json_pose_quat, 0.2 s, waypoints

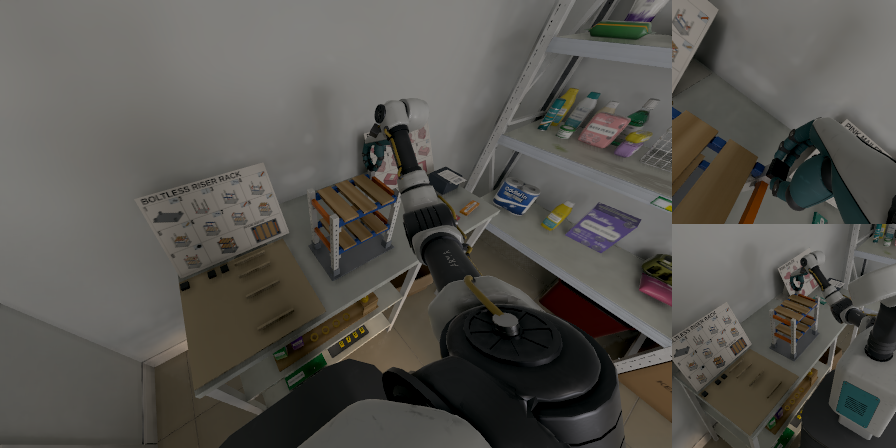R 579 -522 299, -1 1 -100, 100 1 -1, 19, tips 14 29 124, 23 64 125, 6 63 125, -10 43 56, -22 42 51. Base. Camera 61 -49 712, 59 -37 -71, -53 -85 0
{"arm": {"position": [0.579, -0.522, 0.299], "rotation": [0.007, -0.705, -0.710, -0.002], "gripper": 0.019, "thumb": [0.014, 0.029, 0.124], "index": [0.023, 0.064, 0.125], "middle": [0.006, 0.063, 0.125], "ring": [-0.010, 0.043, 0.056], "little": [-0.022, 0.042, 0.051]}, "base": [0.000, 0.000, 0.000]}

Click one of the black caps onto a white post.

{"arm": {"position": [0.579, -0.522, 0.288], "gripper": 0.006, "thumb": [0.015, 0.050, 0.117], "index": [0.022, 0.054, 0.122], "middle": [0.005, 0.052, 0.120], "ring": [-0.011, 0.042, 0.056], "little": [-0.021, 0.041, 0.051]}, "base": [-0.001, 0.000, 0.000]}
